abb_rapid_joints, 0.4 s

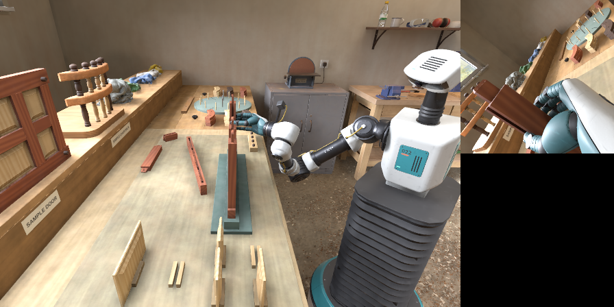R joints 37 39 113 -47 -99 134, 448 -555 259, 70 -71 -3, -71 -71 1, 32, tips 15 24 124, 22 71 125, 4 71 125, -13 73 122, -28 69 109. Torso joints 211. Base. Camera 1136 147 598, -62 -65 -44, -73 69 1
MoveAbsJ [37.3,38.8,112.6,-47.2,-98.9,134.1], vmax, fine, tool0;
g_MoveTo 31.6;
Set_thumb [15.0,24.4,124.0];
Set_index [21.6,70.7,125.2];
Set_middle [3.8,71.4,125.0];
Set_ring [-12.8,72.7,121.9];
Set_little [-28.0,68.6,109.2];
Set_torso [211.3];
Set_base [0.0,0.0,0.0];

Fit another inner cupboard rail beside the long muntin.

MoveAbsJ [35.4,39.0,112.7,-47.2,-98.8,136.0], vmax, fine, tool0;
g_MoveTo 16.6;
Set_thumb [14.9,47.4,117.0];
Set_index [21.4,57.8,122.1];
Set_middle [4.3,65.5,122.7];
Set_ring [-12.1,66.7,120.2];
Set_little [-27.5,67.9,109.2];
Set_base [0.2,0.0,0.0];
